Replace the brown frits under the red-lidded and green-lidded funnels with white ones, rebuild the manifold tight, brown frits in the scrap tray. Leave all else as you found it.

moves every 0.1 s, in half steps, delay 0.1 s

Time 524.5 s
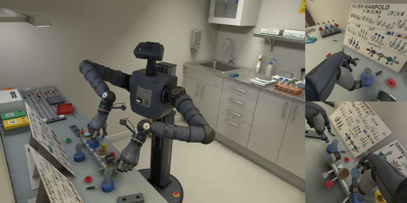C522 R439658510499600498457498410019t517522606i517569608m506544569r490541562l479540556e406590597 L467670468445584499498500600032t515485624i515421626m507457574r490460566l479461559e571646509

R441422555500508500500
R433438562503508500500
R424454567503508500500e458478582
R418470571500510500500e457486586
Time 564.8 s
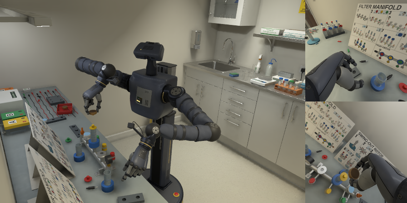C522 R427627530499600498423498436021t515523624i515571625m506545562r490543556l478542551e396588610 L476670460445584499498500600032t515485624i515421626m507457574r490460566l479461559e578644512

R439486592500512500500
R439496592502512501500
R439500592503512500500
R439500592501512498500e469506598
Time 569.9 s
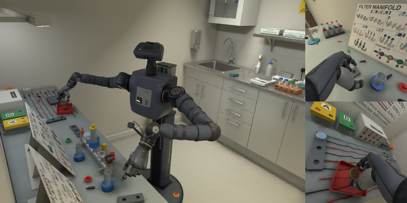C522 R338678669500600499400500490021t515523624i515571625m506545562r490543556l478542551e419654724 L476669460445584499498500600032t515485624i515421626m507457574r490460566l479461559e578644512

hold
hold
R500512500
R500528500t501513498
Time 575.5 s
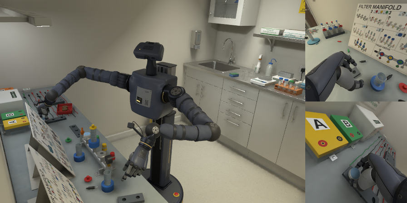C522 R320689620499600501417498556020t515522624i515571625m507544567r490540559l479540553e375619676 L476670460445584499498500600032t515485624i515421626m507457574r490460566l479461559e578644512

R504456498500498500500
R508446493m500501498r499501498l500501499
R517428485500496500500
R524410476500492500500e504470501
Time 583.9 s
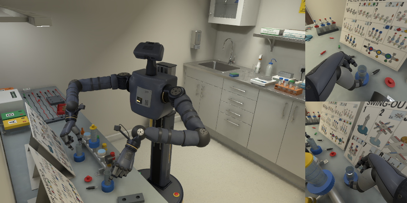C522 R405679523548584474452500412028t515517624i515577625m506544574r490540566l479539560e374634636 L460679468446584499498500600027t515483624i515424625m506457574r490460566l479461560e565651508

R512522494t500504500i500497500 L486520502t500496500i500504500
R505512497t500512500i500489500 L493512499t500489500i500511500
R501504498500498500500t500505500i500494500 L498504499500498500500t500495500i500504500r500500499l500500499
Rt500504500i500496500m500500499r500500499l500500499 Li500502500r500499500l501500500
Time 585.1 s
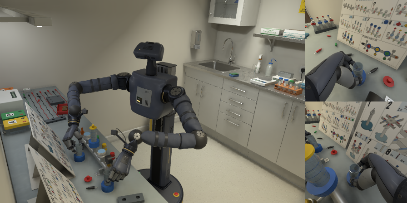C522 R408683522547584473451500413015t515525624i515568625m507543573r490540565l479539558e375637633 L457684468446584499498500600015t515474624i515433625m507457571r490460564l479461557e562654509

R500480500m500500497r500500497 L500480500m500500497r500500497l500500498
R500468500m500500497r500500497l500500498 L500470500m500500497r500500497l500500498
R500458503t501509498m500500497r500500497l500500498 L502462501
R500450503e497468500 L500456503m500500497r500499497l500499498
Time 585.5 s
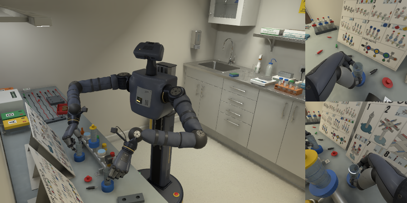C522 R408680521547584473451500413015t515525624i515567625m507544569r490540561l479539555e374635634 L457680468446584499498500600014t515474624i515433625m507457568r490460560l479461555e562652508

R502432504500498500500i501492498m500500497r500501497l500501498 L498438506
R501414508 L494420511e487466487
R504402518500494500500m500500497l500501498 L492406514500502500500m500499498r499499498l500499498
R507404533500490500500m500501498r499501499 L491402521
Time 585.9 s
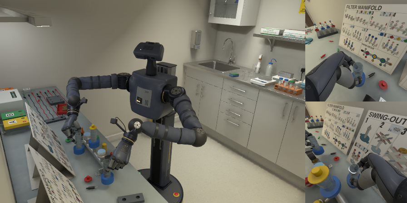C522 R408666522547584474452500412015t515526624i515567625m507544565r490541558l479540553e374628635 L457667469446584499498500600014t515474624i515433625m507457565r491459558l479460553e560648506

R514430560501484498500 L483410538500504500500
R516464579501480498500 L471424556500506500500m500499499r500498499l500499500
R514490570500482500500m500501499r500501499l500501499 L460452576500508500500
R508504547500488500500 L454480586500510500500e457490494
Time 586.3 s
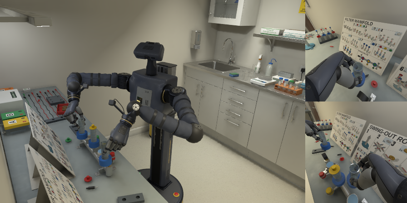C522 R411651534550584479461500408015t515526624i515567625m507545563r490541557l478541551e372623644 L453648477446584501501500600015t515474624i515433625m507456563r490458556l478459551e553641503

R505506522 L456504588500510500500
R503502505 L461516579500508500500
R500500500500498500500 L474528556500506500500
L485530532
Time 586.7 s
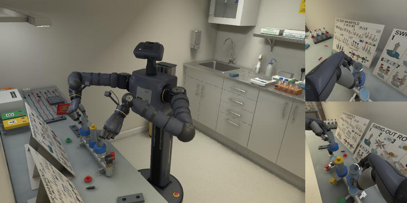C522 R412651541551584482466500406016t515526624i515567625m507545562r490542556l478542551e372623649 L444647495446584504508500600015t515474624i515433625m507455563r490457556l478458551e544641503

R500500500 L494520513
hold
hold
hold
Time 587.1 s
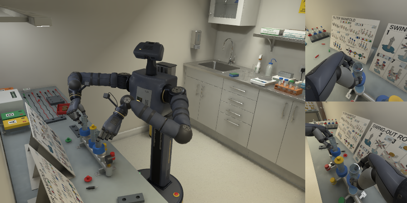C522 R412651541551584482467500406016t515526624i515567625m507545562r490542556l478542551e372624649 L442651499446584505509500600015t515474624i515433625m507455563r490457556l478458551e542643503

hold
hold
R502502517 L506502515
R504506531 L509506530
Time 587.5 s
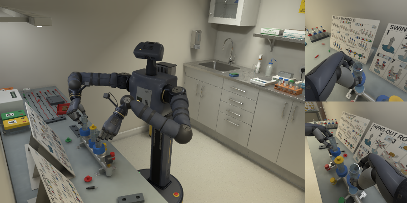C522 R412651541551584482467500406016t515526624i515567625m507545562r490542556l478542551e372624649 L442651499446584505509500600015t515474624i515433625m507455563r490457556l478458551e542643503

R504514534 L510512533
R503520525 L507520526
R501524511 L504524514
R502522501 L502524504
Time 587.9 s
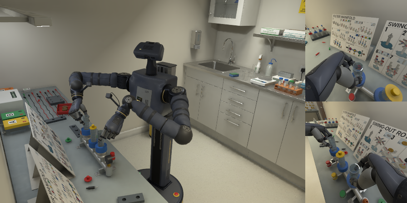C522 R413654547551584482467500406016t515526624i515567625m507545562r490542556l478542551e371625655 L443654505446584504509500600015t515474624i515433625m507455563r490457556l478458551e542645504

R500520500 L500520500
R500518500 L500518500e507502501
R500516500t499509498r500501500 L500516500
R500514500 L500514500
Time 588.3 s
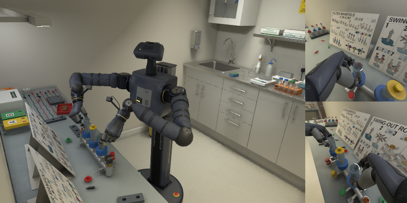C522 R413659547551584482467500406016t515526624i515567625m507545562r490542556l478542551e371627656 L443659506446584505509500600015t515474624i515433625m507455563r490457556l478458551e543647504

L500510500
hold
R502502501
hold
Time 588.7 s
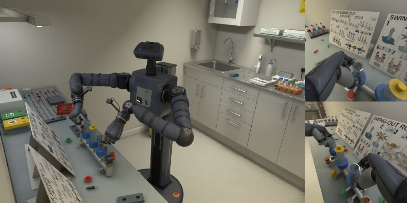C522 R413660547551584482467500406016t514526624i515567625m507545562r490543556l478542551e371628656 L443661506446584505509500600015t515474624i515433625m507455563r490457556l478458551e544648504

Rt501506499i501494499 Lt501494499i501507499
Rt500502500i500498500 Lt500498500i500502500
R500502500500498500500t500499500i500501500 Lt500501500i500499500
Rt500498500i500502500 Lt500502500i500498500
R500500500500502500500t499496500i500503500 Lt500503500i500497500
R500500500500502500500t500496500i500504500 Lt500504500i500496500
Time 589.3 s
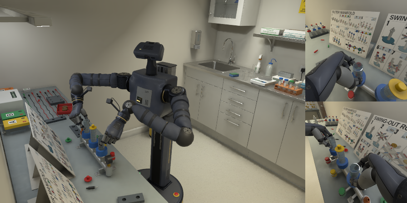C522 R413661547551584482468500405018t515524624i515569626m507545562r490543556l478542551e371628656 L444661506446584505509500600018t515476624i515431626m507455563r490457556l478458551e544648504

R500500500500498500500t500489500i500511500m500499505r500499502l500499504 Lt500511500i500488500m500501505r500502504l501502502
R500508500502498504500t500482500i500518500m500498507r500498506l500499503 L502508501501500496500t500519500i500481500m500501506r500501504l500501503
R500516500502502507500t500483500i500517500m500498507r500499504l501498505 L500518500499500492500t500517500i500483499m500500506r500502507l500502505
R500522500503502510500m499500506l500500503 L500524500499500489500m500500506r500500504
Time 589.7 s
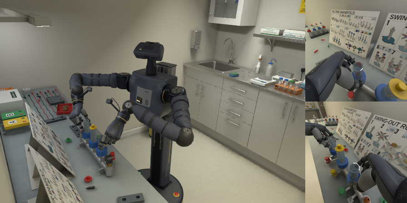C522 R413662547550585483468500405035t514513625i515582626m507544567r490542559l478541553e371628655 L444661506447585505509500600035t515487625i515418626m507456567r490458559l478459553e544648504

R502524501504500511500m499500505r500500502l500500503 L500524500499500489500m500501505r500500503l500500502
R502524501504500511500l500500502e499492492 L503522500500500490500i500499500r500500502l501500502
R500522500503500510500t500505500i500497500r500499505l501499503e501494493 L503524500500500490500t500495500i500505500m500500502r500501503l501501503
R500522500503500510500i500496500 L500522500499500489500i500507501r500501502l501501502
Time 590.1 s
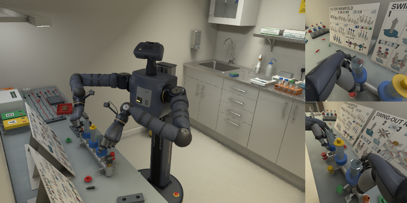C522 R413667547544589485467500406051t515502624i515592626m506543574r490541562l478540557e371627654 L444667506454589504509500600050t515498624i515408625m507457573r490459564l478460557e542649504

R502520501504500508500t500508500i500493500 L500520500497500490500t500497500i500504500l500500501
R499514502t500511500i500489500 L500512500t500491500i500505500r500500501
R500504500t501500500i500500499 Lt500490500i500504500
Rt501505500i501496500m500500499r500500499l500500499 Lt500496500i500505500
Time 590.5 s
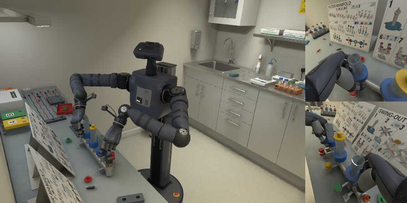C522 R412671548539591487467500406037t515511625i515583626m506543574r490540566l479539559e371628653 L444671506460591503509500600041t515492624i515415625m506456574r490460566l478461559e540650505

Rt501510499i501490499m501500497r500500497l500500497 Lt500502500i500505500
R500500500t501515498i501485499l501500497 Lt500502500i500501500
Rm500500497r500500497 Lt500495500i500505500m500500499r500500499
Rt501515498i501485498m500500497r500500497l501501498 Lt501489499i501510499m500500497r500500497l501500498
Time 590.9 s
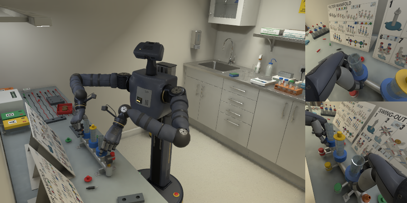C522 R412671547539591487467500406033t515514624i515581625m507543571r490540563l479539557e371628653 L444671505459591503509500600036t515490625i515420625m506456574r490460566l478461559e540650505

Rm500500497r500500497l500500498 Lt501485498i501514498
R502500501502506501500m500500497r500500497l500500498 L500500500500506500500m500500497r500500497l501499497
R502500504502528501500m500500497r500500497l500500498 L500498497500528500500t501484498i501515498m500500497r500500497
R505502507502552501500 L499498494500554500500m500500497r500500497l500500498
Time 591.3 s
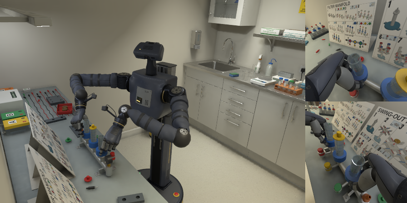C522 R412671548538591485463500407032t515515624i515580625m506543567r490540560l479540554e371628652 L444671506460591505513500599033t515487624i515421625m507456571r490460563l479460556e541650505

R507502508500574500500m500500497r500501498l500501498e502514468 L498500493501576498500m500500497r500500497l500500498e567484499
R507500508500588500500 L496500492501588498500m500500497r500500497l500500498e561468497
R508500506500592500500 L495500493502590501500
R509500505499588502500m500501499r499501499l500501499 L495500493502586501500t500485498m500500497r500499497l500499498
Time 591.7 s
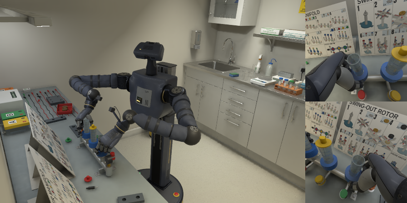C522 R413671548524591467419500441032t515515624i516581625m506543564r490541558l479541552e372630646 L444671505470592526564499576033t515487624i515421625m507456567r490460559l479460554e552646504

R508500503500584500500 L494498495502584501500
R509500502500586500500e538494385 L492498497502586501500
R510500500503588500500m500501499r500501499 L491498498502588501500m500499498r499499499l500499499
R511500499503588500500 L491498498502590501500
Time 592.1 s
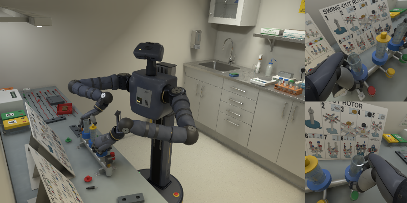C522 R414671548500591459400500501033t515515624i516580625m506544563r490542557l478541551e378630623 L443671504491591539597500524033t515486624i515421625m507456564r490459557l478459552e550645504

R510500497502592501500e566380404 L492498501500594500500
R508500499500592503500e573386418 L492498504500592500500t499485498i502516498r500498499
R507500498500576500500e564426441 L493498505500576500500
R504498498501552498500t500511499i500489499e545454466 L496498505500554500500t499490499i501512499r500499500e427474511
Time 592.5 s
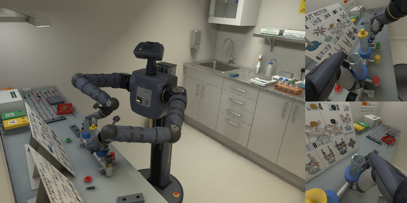C522 R415671548474591468421499562033t516515624i516580625m506545562r490542556l478541551e392613602 L442671504516591538591501459033t515486624i515420625m507455563r490457556l478458551e528644504

R502498501501526498500t500504500i500496500e525470484 L498498503498526499500t500497500i500504500r500501500
R500498503500502500500t500499500i500501500 L502498501498502499500t501501500i500499500
R499498504500474500500t500499500i500503500e488482518 L506498499500474500500t501502500i500498500r500501500
R496500505500446500500t499498500i500504500 L507500498500448500500t501503500i500497500
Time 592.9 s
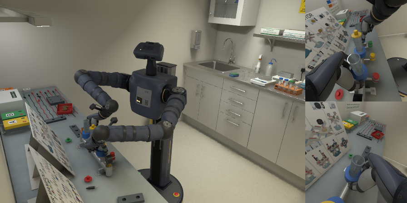C522 R415671548470591472430500572036t516512625i515581625m506545562r490542556l478541551e398606597 L442671504521591535585500447035t515487624i515418626m507455563r490458556l478458551e519640506

R492500507500420500500t499497500i500504500 L510500497498420499500t500504500i500497500
R491498505500404500500t500495500i500503500m500499505r500500503l500500503 L511500499500402500500t500505500i500496500m500501505r500500503l501502502
R491498505500404500500t500496500i500502500m500498507r500499504l500499503 L510498503502402501500m500501506r500501503l500501503
R490498503500412500500m500498507r500498507l501498506e447488599 L509498505502412501500t500502500m500500506r500501507l500502506
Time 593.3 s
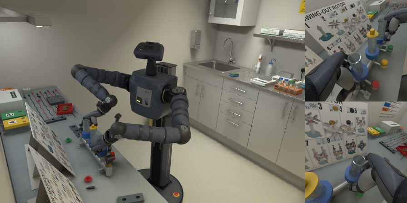C522 R414671548492591460402500519042t515509625i515586625m506544565r490542558l478541553e389601609 L443671504498592540600500506042t515492624i515414626m507456566r490458558l479459553e540644503

R490500500500416500500m500500506e455494602 L508500506500418500500m500500506
R491500498500416500500m500500505r500501503l500500503e457508609 L507500508500418500500m500500505l500500503e535508507
R491500498500416500500r500500502l500500502e463518608 L507500508500416500500r500500502l501500502e504546511
R490500497501418498500r500500502e473518599 L505500507500414500500m500500502r500500502e476560514
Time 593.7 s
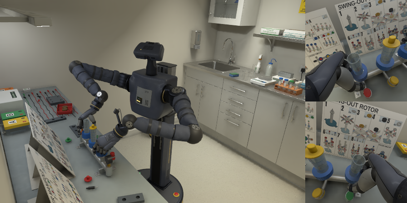C522 R414671548517592464410500457043t515507625i515586625m506543573r490541564l478540558e379600631 L444671505475592531578500562043t515493624i515413626m507456573r490459564l478461558e554643504

R489500494501420498500e485510577 L503500505502418501500e460546509
R492500494501424498500i500499500l500500501e495498552 L502500504500422500500r500500501l500500501
R495498493498434499500t500508500i500495500e498500529 L502500504501432498500t500491500i500508500
R496496492498448499500t500510500e495510516 L502500504501446498500t500497500i501502500
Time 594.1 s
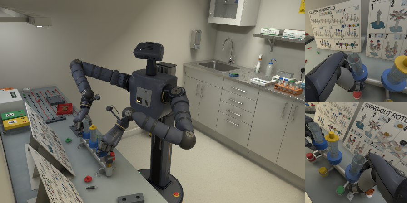C522 R413671548534592480448501414042t515507625i515586625m506543574r490541566l478539559e375602648 L444671506461591512530500595043t515493624i515414626m507456574r490459566l479461559e548653506

R497498495498466499500t500503500i500495500e496510505 L500502503500464497500t500493500i501507500m500500498r500500499l500500499
R498500496t500502500i500500501 Lt500497500i500504500m499500500r500500501l501500500
Ri500497500 Lt500502500m500500501r500500501
R503500500t500507499i501491499m500500498r500500498l501500498 L502500501500500500500t501497500i500503500m500500501
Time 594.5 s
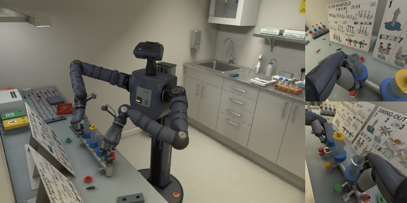C522 R412671547539591487467500406035t515513625i515583626m506543574r490541566l478539560e375603649 L444671506460591504509500600035t515488625i515419626m506456574r490460566l479461559e539654506

Rt501513498i501486498m500500497r500500497 Lt501491499i501508499m500500498r500500497l500500498
Rt501513498i501486498m500500497r500500497l501500497 Lt501485499i501514498m500500497
R502500504500514500500t501515498i501485498m500500497r500500497e498512503 L500500500500516500500t501485498i501516497m500500497r500500497l501500497
R503500505502536501500m500500497r500500497l501500498e493520505 L500500497500538500500t501485498i502516497m500500497r500500497
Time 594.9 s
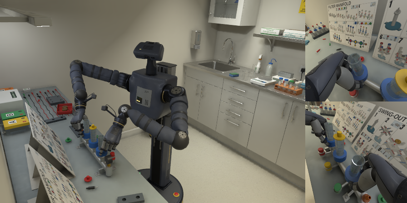C522 R412671547538591486466500406032t515515624i515580625m506543571r490541563l479539557e375603649 L444671506460591504511500599033t515486624i515421625m506456572r490460564l479461558e539654506

R505502507502558501500t502518497i502481497m500500497r500500497l500500498e492532491 L499500494500558500500t501482497i502519497m500500497r500500497l501500498
R507502508500578500500m500500497r500500497l500500498e495532468 L498500493501576498500m500500497r500500497l500500498
R507500508497590500500 L495500493503590500500m500500497r500500497l500500498e552480498
R509500505499594502500m500500497r500501497l500501498 L493500492502592501500e528478497
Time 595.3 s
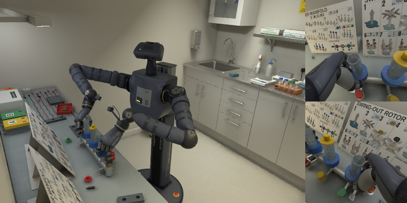C522 R413671548528591471427501432031t515516624i515580625m506543567r490541559l479540554e374609647 L444671505467592522555499584032t515485624i514421625m506456568r490460560l479461555e549652506

R510500503500592500500 L492500494500590503500m500500497r500499497l500499498
R510500503500590500500e544484380 L494500495502590501500
R509500502502590501500m500501498r499501499l500501498e554484380 L491500498502590501500t500483498m500500497l500499498
R510500500502592501500e567470387 L491500498500592500500m500499498r499499499
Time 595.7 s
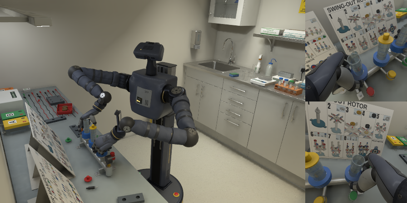C522 R414671548504591459400500492032t515515624i515580625m506543564r490541557l478541552e379607625 L443671504488591539595499531032t515486624i514421625m506456565r491459557l479460552e550649505

R511500499502594501500e589440394 L490500500500594500500
R510498497502596501500e595438409 L490500503499596502500
R508498496500584500500e568478434 L492500504499584502500r500499499l500499499
R505498497500562500500i501483498m500501500r500501499e538506459 L495500503500562500500t500485498i503517498
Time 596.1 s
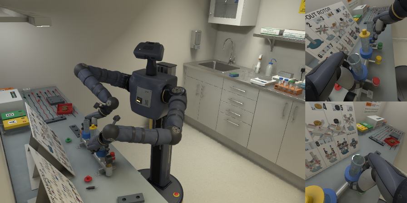C522 R415671548476591467418500558032t515515624i515580625m506544563r490542556l478541551e396597603 L442671504515591538593500464033t515486625i514421625m506455563r490458557l479459551e529647505

R503498500500536500500t501508499i501492499 L498500503500536500500t500493499i501508499
R502498501500512500500t501500500i501500500m500499500r500499500 Lt500501500i499500500r500501501l500501501
R500498503500484500500t500499500i500502500m500499500r500499501 L504500501498484499500t500501500i499498500
R496500505500456500500t500498500i500503500 L506500499498456499500t500503500i500498500e565512485
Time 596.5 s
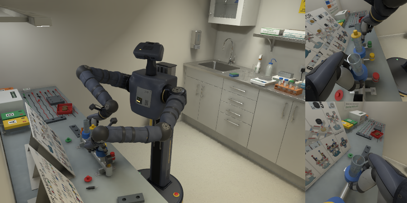C522 R415671548470591472432500573034t515513624i516581625m506544563r490542556l478541551e401599597 L442671505522591535583500445035t515487624i514419625m506455563r490458556l478459551e517643507

R492500507500428500500t500497500i500503500 L510500497500428500500t500503500i500497500
R491498505500404500500t500494500i500505500m500500503r500500502l500499502 L512500497500404500500t500506500i500495500m500501503r500501502l501500502
R491498505500398500500t500494500i500503500m500500506r500500504l501498505 L513498500499398502500t500504500i501496500m500501507l501501504
R491498505500406500500t500497500m500500507r500499503l500499504 L509496505499406502500m500502507r500501505l500501502
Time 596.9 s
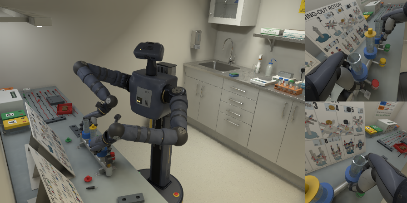C522 R414671548490591461403500524042t515509624i515586625m506544565r490542558l478541552e394595607 L443671504501591541600499500041t515492624i514415625m506456565r490459558l478460553e537647504

R490500503500414500500m500500506r500499506e448498601 L508498506502412501500m500500506l500501505
R491500498500414500500m500500505l500500502e452504605 L505502507502414501500m500500504e542512508
R492500497500412500500r500500504e458514607 L507500508500414500500m500499503r500500502l501500504e508548516
R491500495500414500500m500500502r500500502l501500502e467516599 L505500507500412500500r500500502e475568519
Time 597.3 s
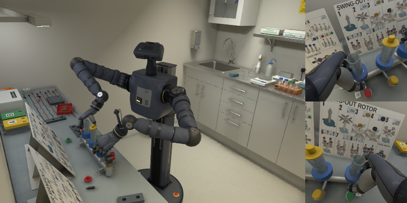C522 R414671548516592463409500459044t515507624i515586625m506544573r490540564l478540556e382594629 L444671505476591532580500561043t515493624i515413625m506457573r490460563l478461558e553648505

R491500495500418500500e482510578 L503500505500414500500r500500502e458552515
R492500494501420498500t500501500i500498500l501499503e496492550 L503500505501418498500i500501500m500500501r500500502
R493500492500432497500t500505500i500494500e502488527 L503500505501430498500t500492500i500505500
R493498492498448499500e498500512 L502500504500446500500t500490500i500505500
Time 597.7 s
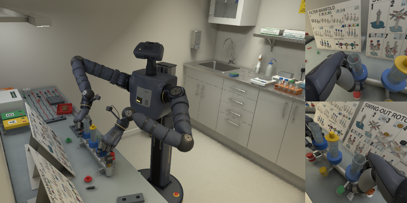C522 R413671548535592480448501414042t515507624i515585625m506544574r490540566l479539559e378595645 L444671506461591512530500595043t515493624i515414625m506456574r490460565l479461560e546658508

R495496493497466500500t500505500i500499500e495508506 L500500503500464500500t500496500i500505500
Rt500504500i500501500e497510500 Lt500502500i500505500
Lt501499500i500503500m500500499
Rt500503500 Lt501491499i501509499m500500497r500499498l500500498
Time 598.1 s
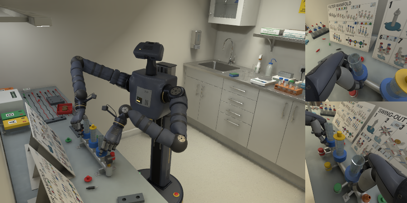C522 R412671547538591486467500406036t515513624i515583625m506544574r490540566l479539560e378596647 L444671506459591504509500600035t514488625i515419625m506456574r490460565l479461560e538660508

Rt500503500i500495500 Lt502484498i502515498r500500497
Rt501509499i501488499m500500498r500500498l500501498 Lt502484498i502516498m500500497r500500497l501500497
Rt501516498i501482498m500500497r500500497l501500497 Lt501482497i501519497m500500497r500500497
R502502501500506500500t501516498m500500497r500500497l501500497 L500500500501508498500m500500497r500500497l501499498
R503502505503526500500t501518497i502482498m500500497r500500497l501500497e491522505 L500500497501526498500i502518497m500500497r500500497l500500498
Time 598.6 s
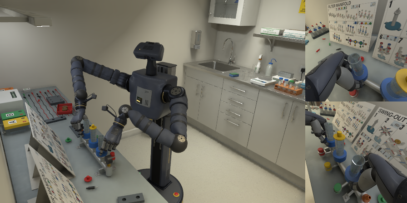C522 R412671547538591486466500406033t515515624i515580625m506544572r490540563l479539557e378596647 L444671506459591504510500599032t515486624i514421625m506456570r490460562l479461556e538660508

R505502507503544500500m500500497r500500497 L499500494500544500500m500500497r500500497l500500498
R505502507500562500500m500500497r500500497l500500498e487542490 L498500493500562500500
R508502506499580502500t503516498m500500497r500500497l500500498e494534459 L495502493500578500500m500500497r500499498l500499498
R508500506500590500500e509510428 L495502493500588500500e545464492
